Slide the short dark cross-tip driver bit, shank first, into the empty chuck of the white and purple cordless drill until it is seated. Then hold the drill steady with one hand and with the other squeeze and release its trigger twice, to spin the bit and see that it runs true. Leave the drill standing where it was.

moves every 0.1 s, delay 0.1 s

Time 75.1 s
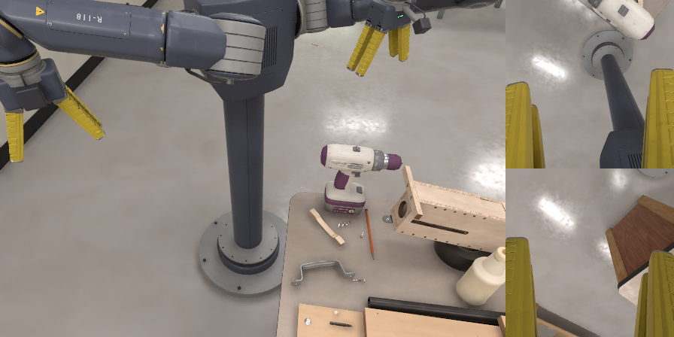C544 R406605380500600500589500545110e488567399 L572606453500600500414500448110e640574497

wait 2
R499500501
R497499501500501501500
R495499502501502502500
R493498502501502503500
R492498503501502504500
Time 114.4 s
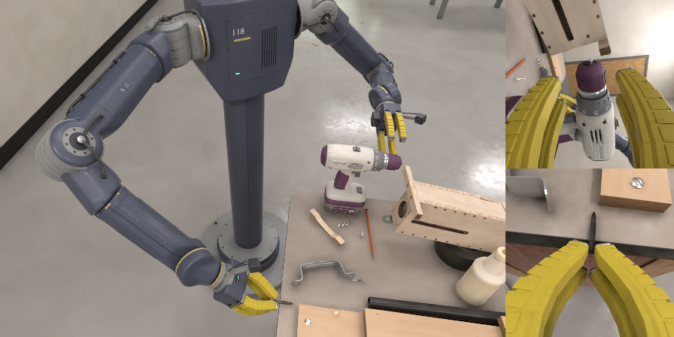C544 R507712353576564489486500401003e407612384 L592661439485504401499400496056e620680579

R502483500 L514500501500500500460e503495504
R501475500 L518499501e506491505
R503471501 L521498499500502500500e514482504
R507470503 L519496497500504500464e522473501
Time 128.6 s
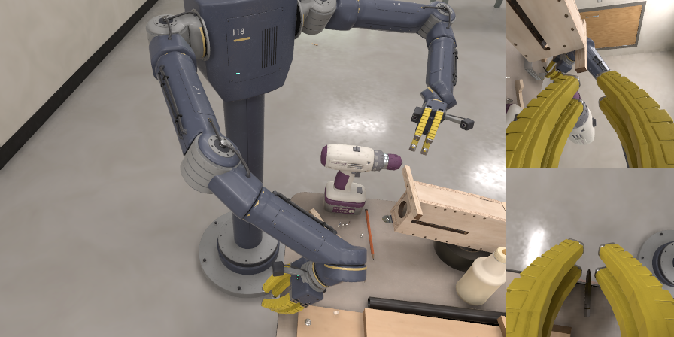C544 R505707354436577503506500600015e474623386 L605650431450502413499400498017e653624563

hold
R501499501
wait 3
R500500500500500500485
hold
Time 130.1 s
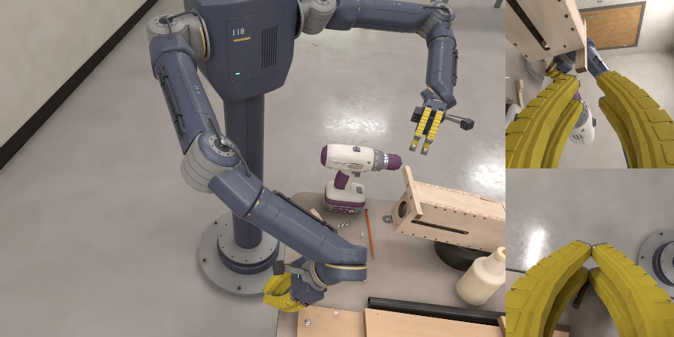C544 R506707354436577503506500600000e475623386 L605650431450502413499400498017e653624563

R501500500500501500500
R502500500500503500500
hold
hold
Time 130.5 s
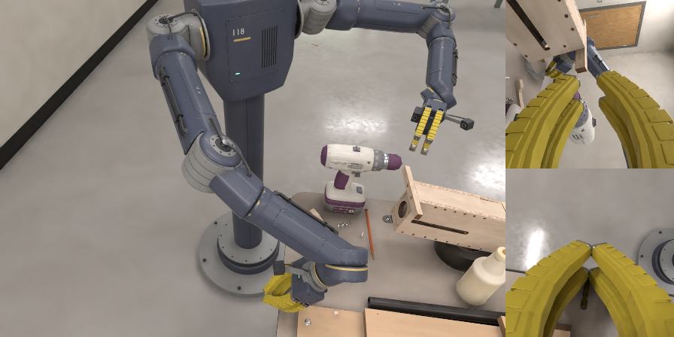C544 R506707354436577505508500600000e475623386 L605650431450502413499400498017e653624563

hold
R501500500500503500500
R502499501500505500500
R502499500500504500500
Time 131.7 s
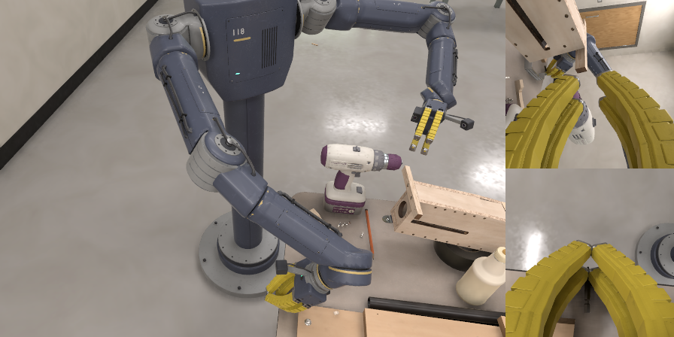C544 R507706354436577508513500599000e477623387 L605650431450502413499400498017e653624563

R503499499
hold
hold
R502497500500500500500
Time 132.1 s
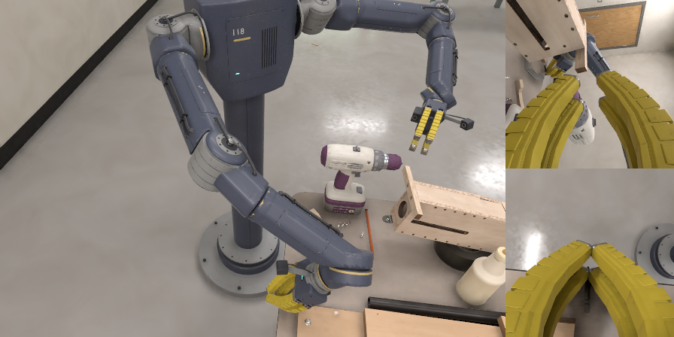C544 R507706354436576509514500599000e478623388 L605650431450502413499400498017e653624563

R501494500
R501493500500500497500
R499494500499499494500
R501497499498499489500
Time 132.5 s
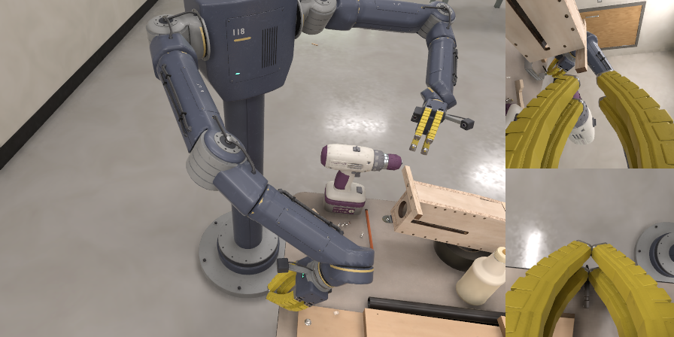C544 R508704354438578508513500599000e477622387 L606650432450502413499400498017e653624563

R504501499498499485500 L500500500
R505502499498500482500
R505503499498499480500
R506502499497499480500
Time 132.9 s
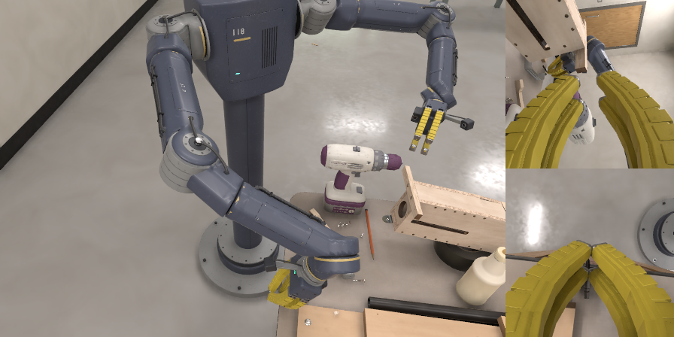C544 R509704354456589505512500599000e465619383 L605650431450502413499400498017e653624563

R506503499497499480500
R506502499498499480500
R505502499498499480500
R505503499498500482500
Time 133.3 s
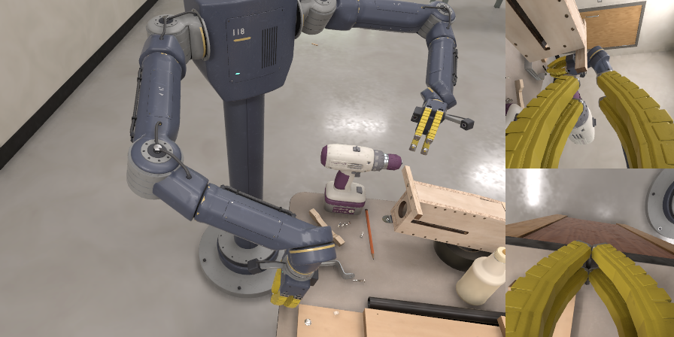C544 R512705354482598502510500599000e447620380 L605650432450502413499400498017e653624563

R504505500498500486500
R502507499499499491500
R501509500500499495500
R500508500500500498500
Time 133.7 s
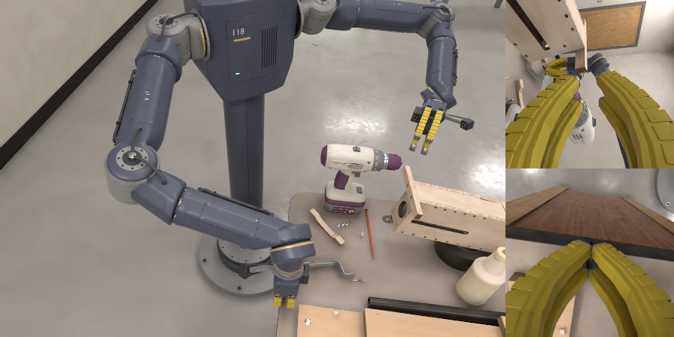C544 R513707354499600500509500600000e436624380 L605650432450502413499400498017e653624563

R500505500
R499503500500501500500
R497502500
R495502501500502500500
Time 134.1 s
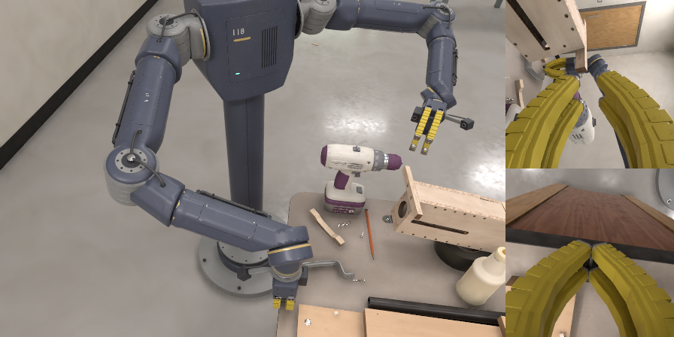C544 R513709354500600500510500599000e435626381 L605650432450502413499400498017e653624563

R493502501500503500500
R493502502500504501500
R494502501500503501500
R496500501
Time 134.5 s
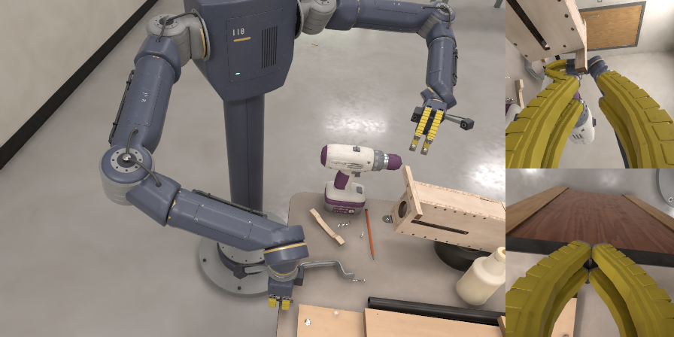C544 R511709354500600500514500599000e433626381 L605650432450502413499400498017e653624563

R497497500
R499492500
R500487500500500502500
R499487500501500506500 L500500500
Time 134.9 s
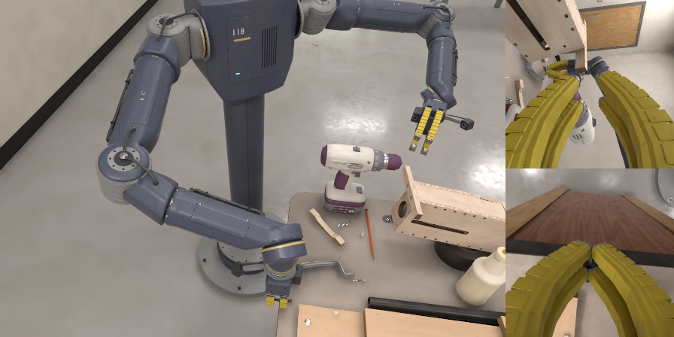C544 R510707354500600500515500599000e432625381 L605650431450502413499400498017e653624563

R498491500502500511500
R497496501503500515500
R496498501503499518500
R495499500503499520500
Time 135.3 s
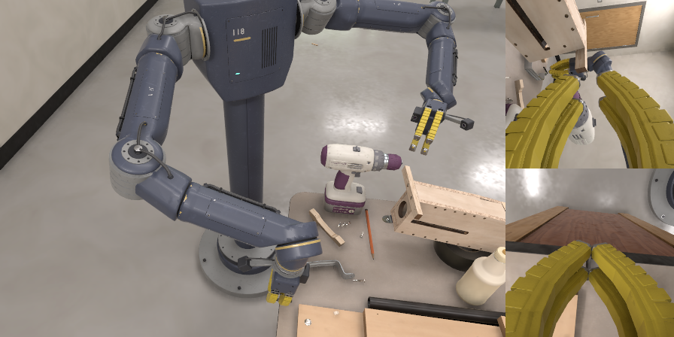C544 R509703354484599502515500599000e439620380 L605650431450502413499400498017e653624563

R495499500503500520500
R496499501503500520500
R495499501503499520500
R496498500503499520500
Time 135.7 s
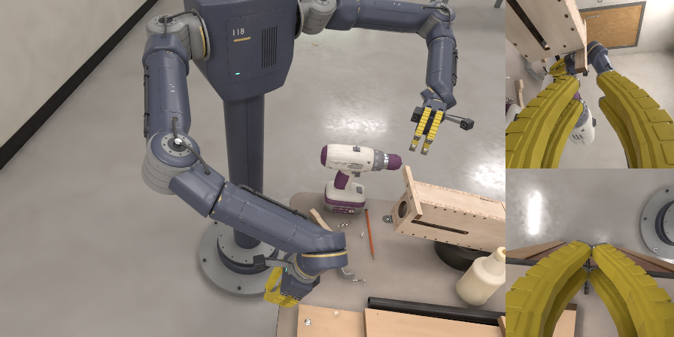C544 R507703355457590506514500599000e456618381 L605650431450502413499400498017e653624563

R496498500503500518500
R497498500502500514500
R498499500501499509500
R499500500501500505500
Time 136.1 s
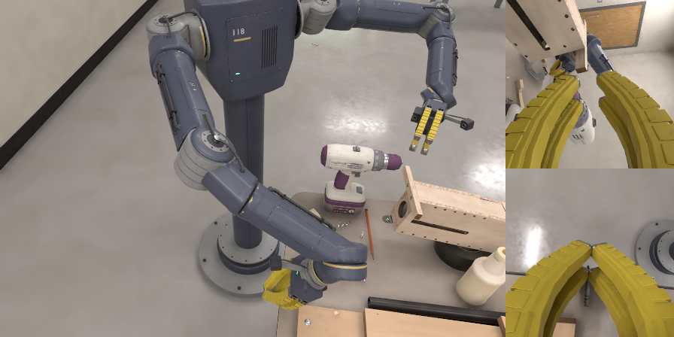C544 R506702354438578508514500599000e472619385 L605651431450502413499400498017e653624563

R500500500500500502500
R500500500
hold
R500500500500500500514
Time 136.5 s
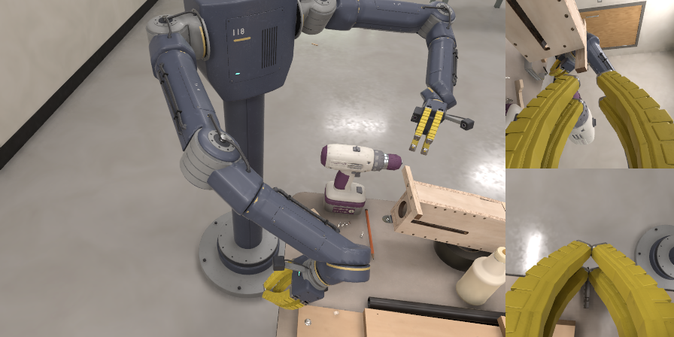C544 R506702355436577508513500599000e475620386 L605650431450502413499400498017e653624563

R500501500
R500502500500499500500
R500504500
R500505500500498500500
R499505500500498500500
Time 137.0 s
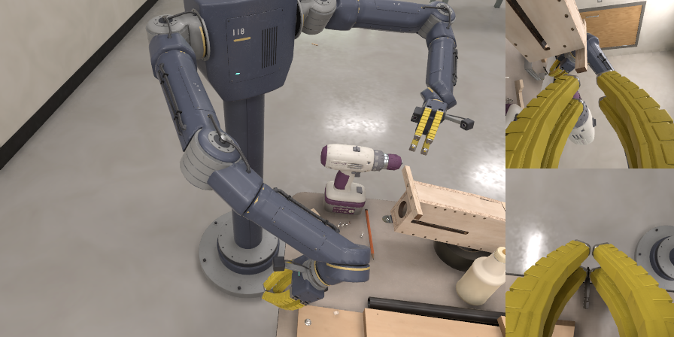C544 R506703354436576508513500599002e475620386 L605650431450502413499400498017e653624563

R499506500500498500500
R500506500
R501506500
R501505500
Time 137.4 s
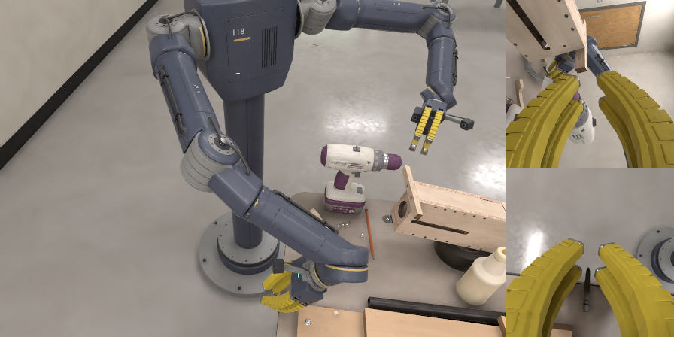C544 R505705354436576506510500599015e475622386 L605650431450502413499400498017e653624563

R500505500
R500504500
hold
R501501500
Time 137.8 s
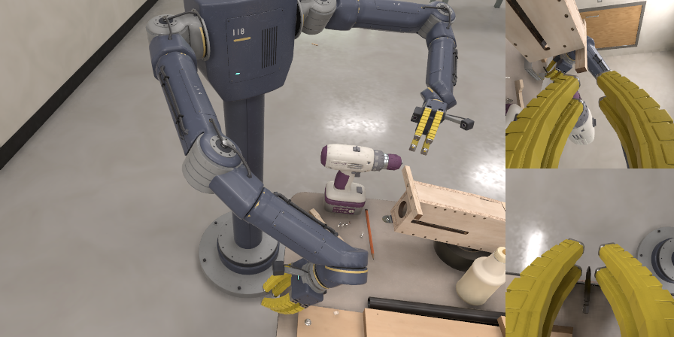C544 R505707354436576506510500599015e475624387 L605650431450502413499400498017e653624563

R500501500
hold
hold
R500500500500499500485
hold
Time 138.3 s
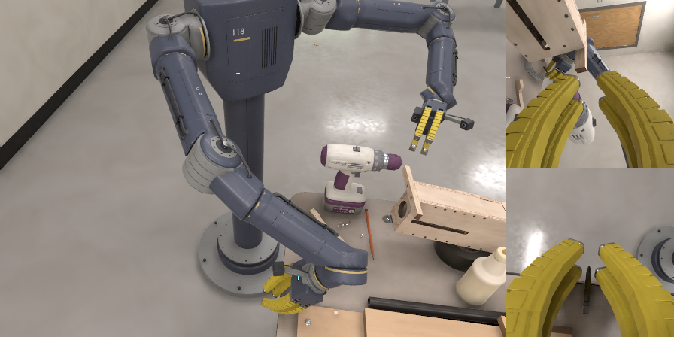C544 R505708354436576506510500599015e475624387 L605650431450502413499400498017e653624563

hold
hold
hold
hold
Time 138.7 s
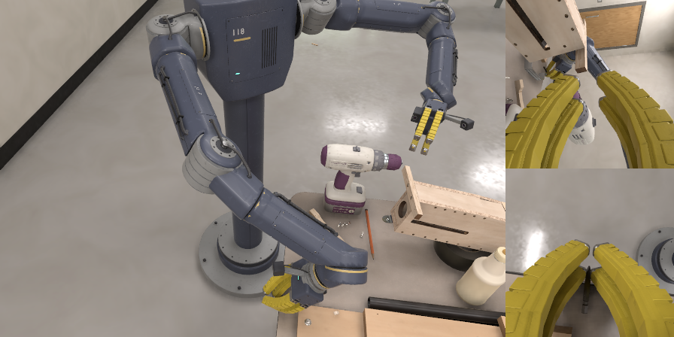C544 R506708354436576506509500600003e475624387 L605650431450502413499400498017e653624563

hold
hold
R500498500 L500502502500498500539
R501495500 L500504504500496500500
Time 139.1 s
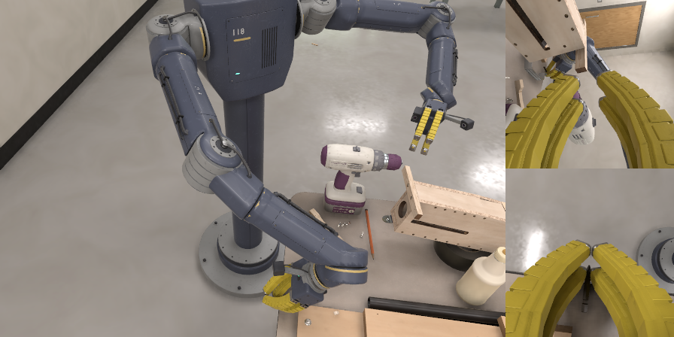C544 R506708354436577506509500600001e475624387 L605650431450502413499400498017e653624563

R502490500 L499507508499493500500
R504488500500499500500 L499508511499491500500e494514517
R506487500500497500500 L499510512499490501500e493514518
R510489501500495500500 L499509512499490501500e493514517
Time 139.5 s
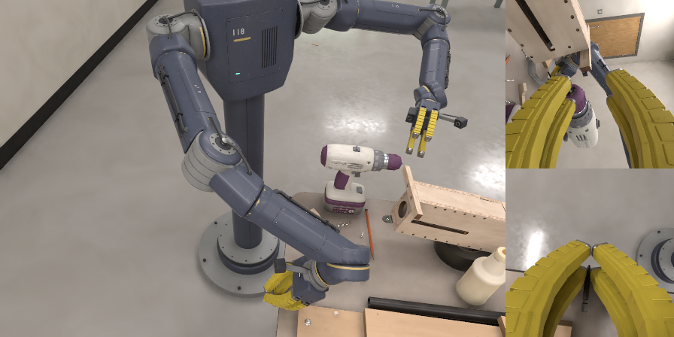C544 R506704354436577505509500600001e475621386 L605653434458501409499400499042e651628568

R514490501501493500500 L499510511500490500500
R517490501500491500500 L499510512500490500500
R523487501500487500500 L499511513499489500500
R529485503500483500500 L499512514499488500500e496506509
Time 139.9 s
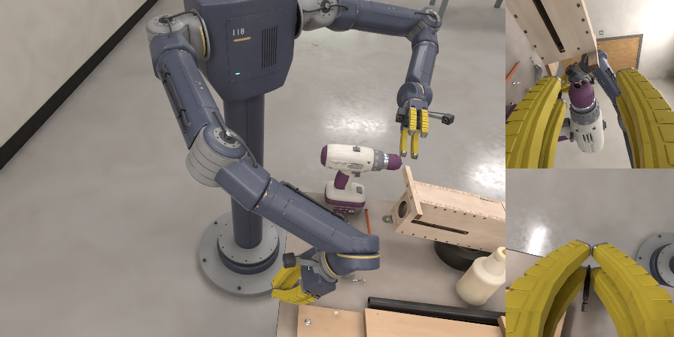C544 R512700355436577499499500600001e478619387 L604657439471501404500400499057e648633574

R532484505500481500500 L500511511500490500500
R529485506500480500500 L500508507500493500500
R525485508500480500500
R521485510500480500500 L500501501
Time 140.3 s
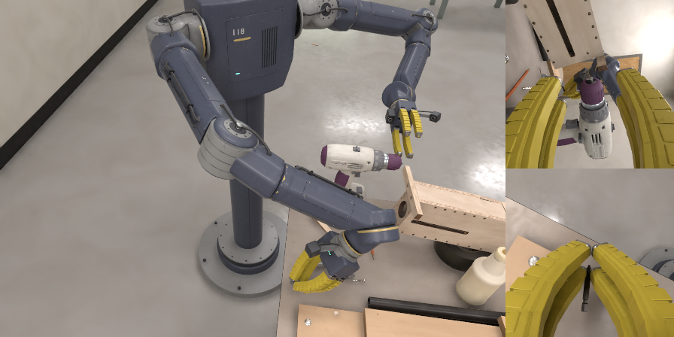C544 R524694357438577483473500596001e484615389 L604661444484500401500400500057e647635577

R518485512500481500500
R516486513500481500500
R516486513500481500500
R516486513500481500500
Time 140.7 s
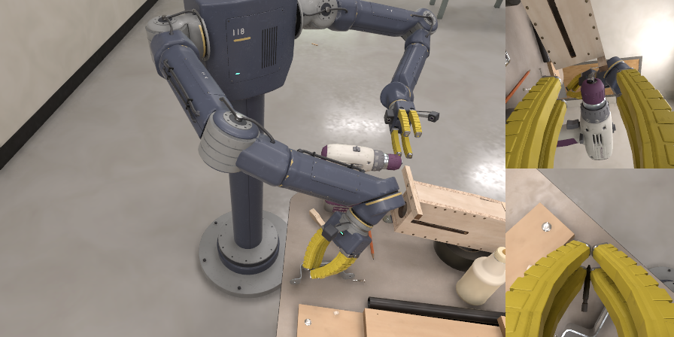C544 R531687362445577466448500585001e484610389 L604661444485500401500400500057e647635577

R516486514501480500500
R516486514501480500500
R516486513500481500500
R517486513500481500500
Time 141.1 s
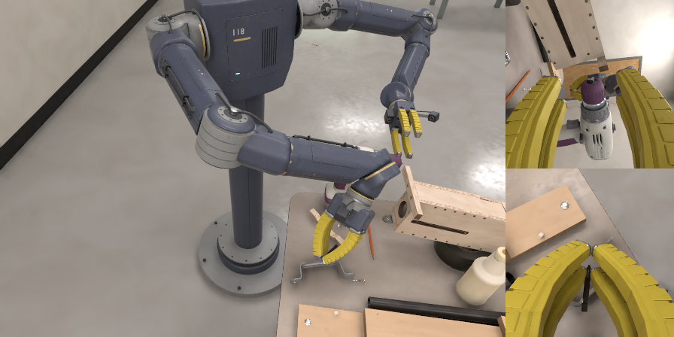C544 R538682368457577452426500567001e483607388 L604661444485500401500400500057e647635577

R516486514500481501500
R516486514500480500500
R517486514500480500500
R517485514500481500500
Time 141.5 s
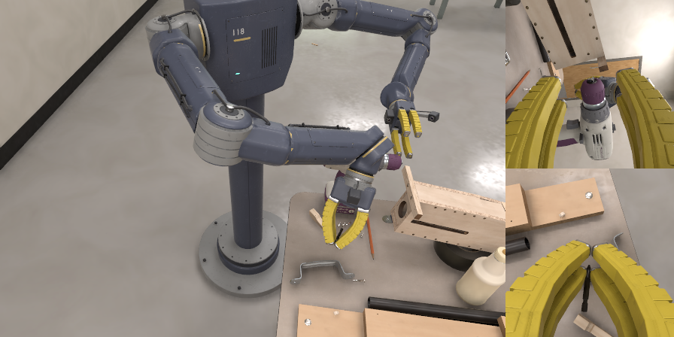C544 R545676373472576442410500544001e482605388 L604661444485500401500400500057e647635577

R519483515500481500500e497503499
R521481515500480500500
R522481516500480500500
R523479516500480500500
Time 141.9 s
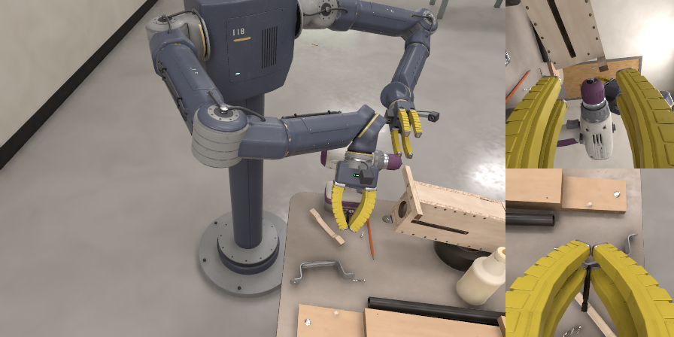C544 R552669380489577437402500517001e480606387 L604661444485500401500400500057e647635577

R523479517500481500500
R522480516500481500500
R522480516500480500500
R522479517500480499500e499509500
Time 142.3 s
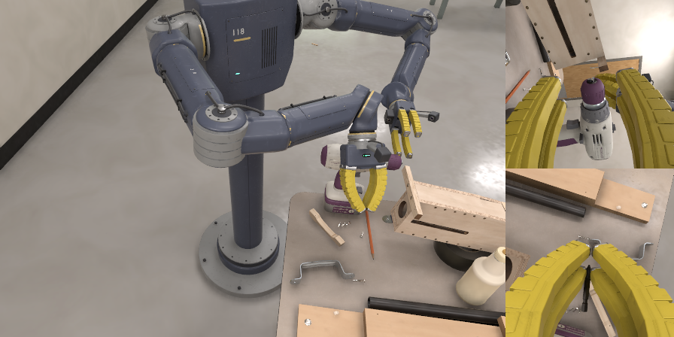C544 R561660387506577436401499490001e481606387 L604661444485500401500400500057e647635577

R523479517500480499500
R523480517500480500500
R523480516500480500500
R522479517500480499500
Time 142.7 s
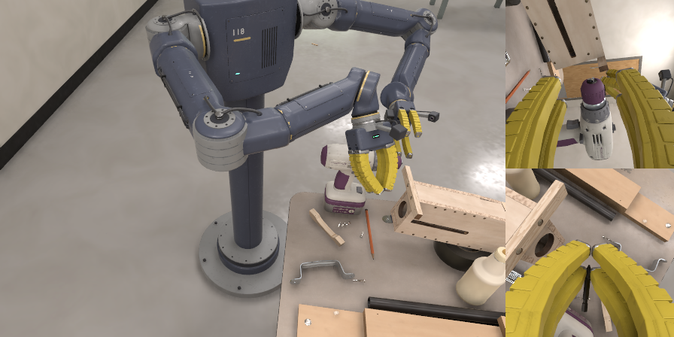C544 R571652394524577440408499462001e481608388 L604661444485500401500400500057e647635577

R522480517500480499500
R522481517500481499500
R524486517501481500500e506513503
R524491517500480500500
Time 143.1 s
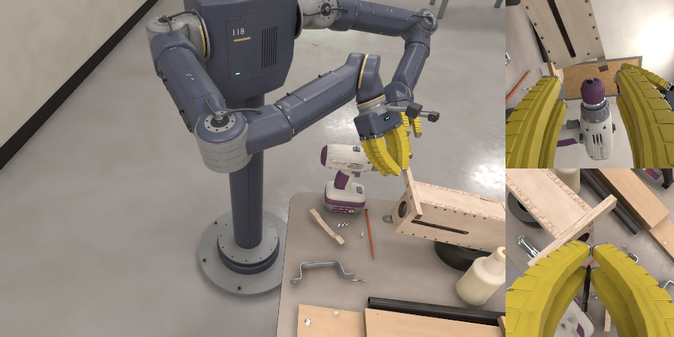C544 R580643401539577449422499438001e483610388 L604661444485500401500400500057e647635577

R525498518500480499500
R526501518500480499500
R526504518500480499500
R526504518500480499500
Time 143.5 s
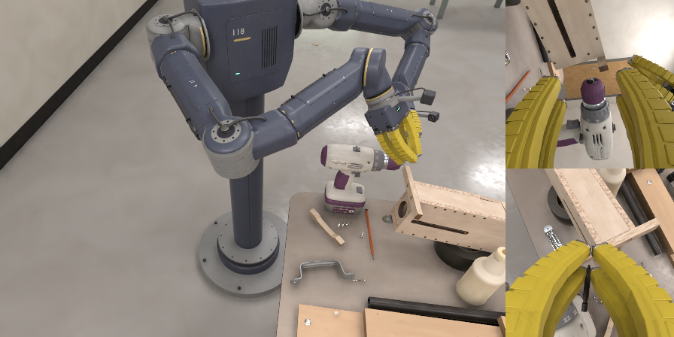C544 R590641409552577462442500419001e486617390 L604661444485500401500400500057e647635577

R525505518500480499500
R525504518500480499500
R525505518500480499500e512518510
R524505516500482500500e513517510
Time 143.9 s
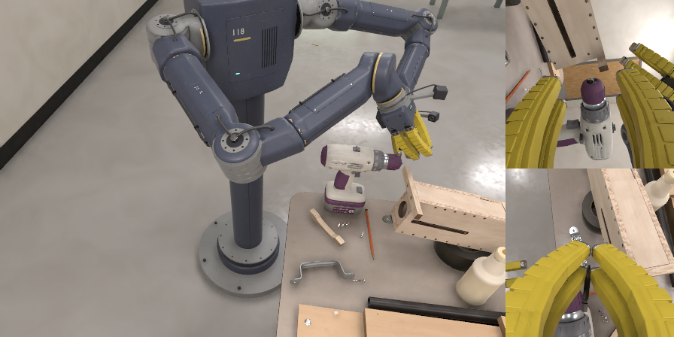C544 R600643416560577478467500406001e490624393 L604661444485500401500400500057e647635577

R519511513501486500500e510517509
R513516510500491499500
R507521507500495499500
R503521504
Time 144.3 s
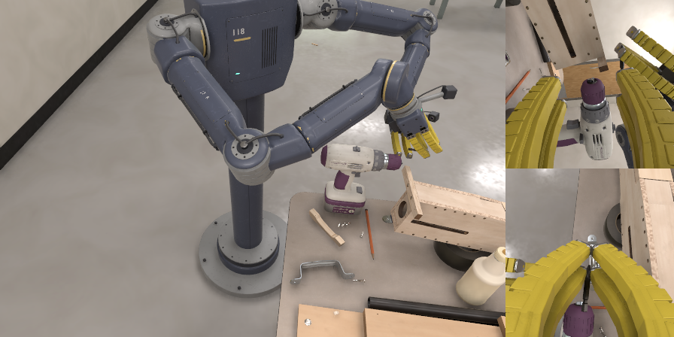C544 R608647422564577491487500401001e495630397 L604661444485500401500400500057e647635577

R501518502
R501511501
R501505500
hold
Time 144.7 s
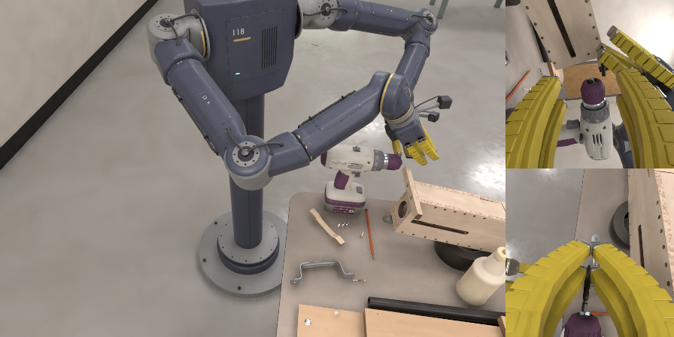C544 R609654423564576493489500401001e494635399 L604661444485500401500400500057e647635577

hold
R499501500
R499503500500501500500
R499505499
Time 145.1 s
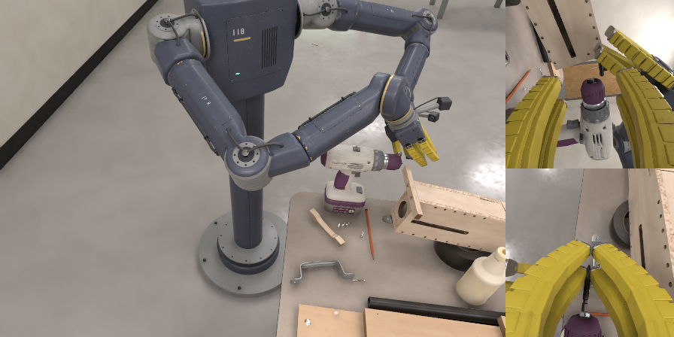C544 R609655423564577492488500401001e494636399 L604661444485500401500400500057e647635577

R499506499500501499500
R499507498
R498508499500501499500
R499506500500501499500
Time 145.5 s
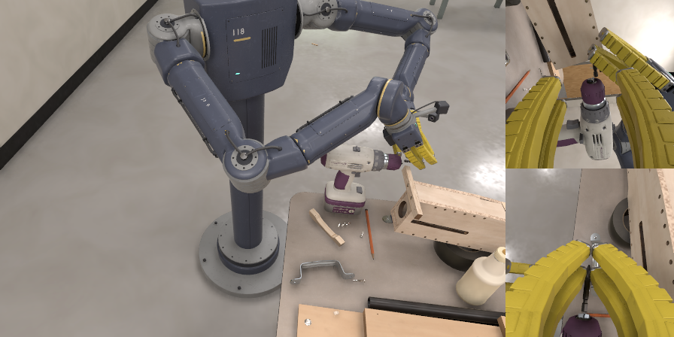C544 R609658423565576492487500401001e493638399 L604661444485500401500400500057e647635577

R499504500
hold
hold
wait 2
R498500500
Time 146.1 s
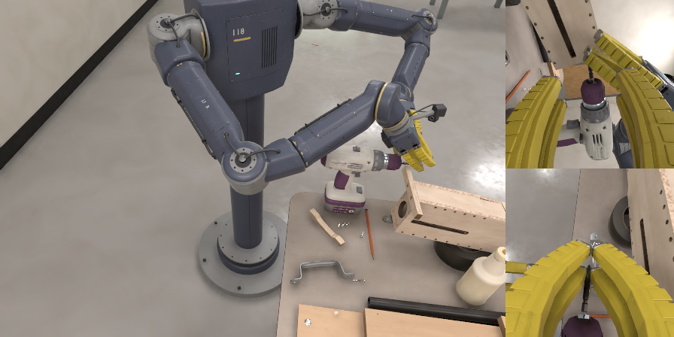C544 R608659423565575491486500401001e493640399 L604661444485500401500400500057e647635577

R496500501
R495500501
R494500501
R492501501
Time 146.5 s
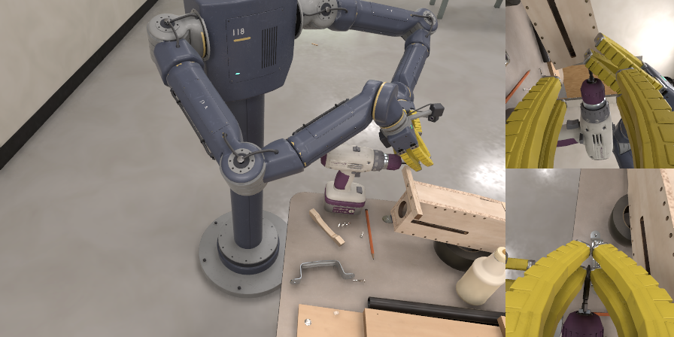C544 R607659423565575491486500401001e492640398 L604661444485500401500400500057e647635577

R491500501
R492500502
R493500502
R494500501
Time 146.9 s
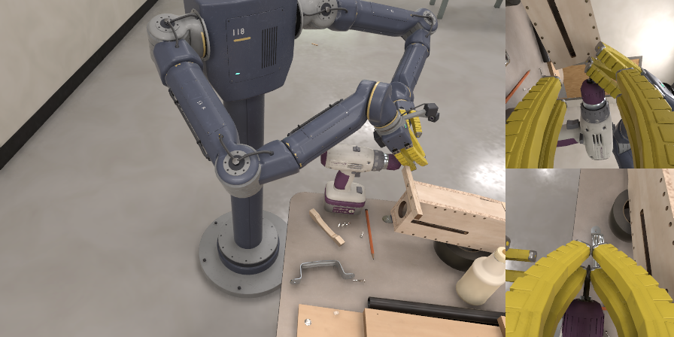C544 R603659424565575491486500401001e489640397 L604661444485500401500400500057e647635577

R496500500
R497500500
R498500500
R498500500
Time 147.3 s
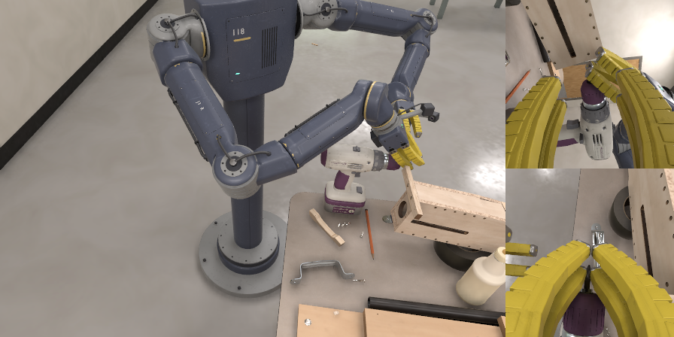C544 R601659424565575491486500401001e488640396 L604661444485500401500400500057e647635577

hold
hold
hold
R501500500
R502500500
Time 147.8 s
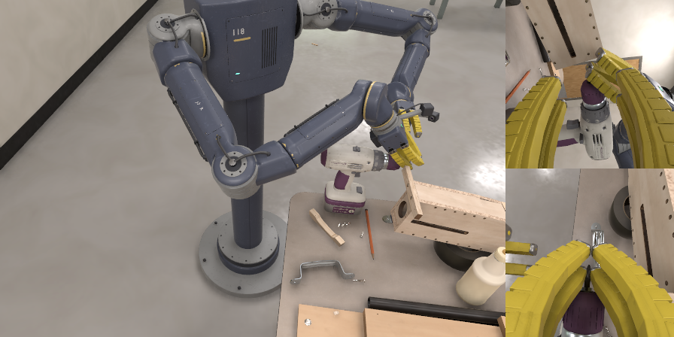C544 R601659424565575491486500401001e487640396 L604661444485500401500400500057e647635577

R503500500
hold
R501500499
R501500499
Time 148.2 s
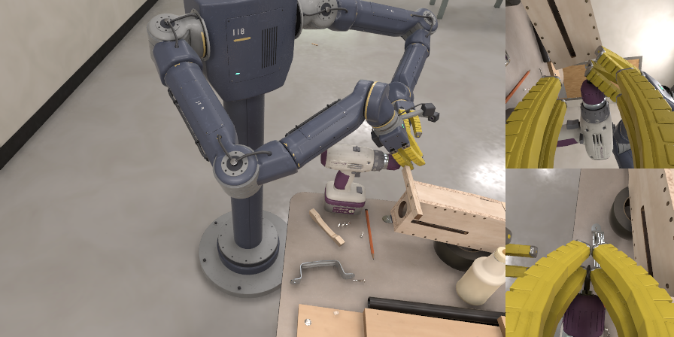C544 R602659424565575491486500401001e488640396 L604661444485500401500400500057e647635577

Re501504502
hold
hold
R499500500
